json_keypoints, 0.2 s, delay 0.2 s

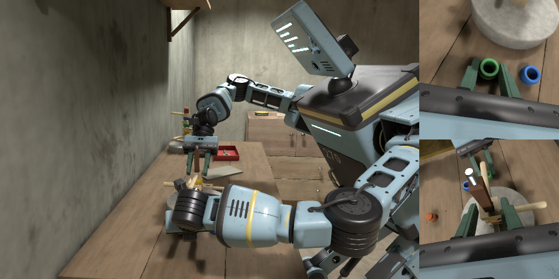R 578 -36 906, 24 73 -64, 95 -31 0, 40. L 624 119 797, -5 -76 -64, -100 6 1, 33. Base. Camera 705 884 1225, -17 -96 -23, -98 18 0
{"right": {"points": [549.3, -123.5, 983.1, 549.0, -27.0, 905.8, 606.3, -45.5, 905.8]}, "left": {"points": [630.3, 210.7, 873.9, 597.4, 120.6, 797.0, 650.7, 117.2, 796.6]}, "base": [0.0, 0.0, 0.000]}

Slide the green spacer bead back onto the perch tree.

{"right": {"points": [542.1, -144.3, 996.0, 537.0, -46.2, 918.5, 603.8, -67.9, 918.6]}, "left": {"points": [630.2, 210.6, 896.3, 601.3, 120.3, 819.3, 646.7, 117.5, 819.0]}, "base": [0.1, 0.0, 0.000]}
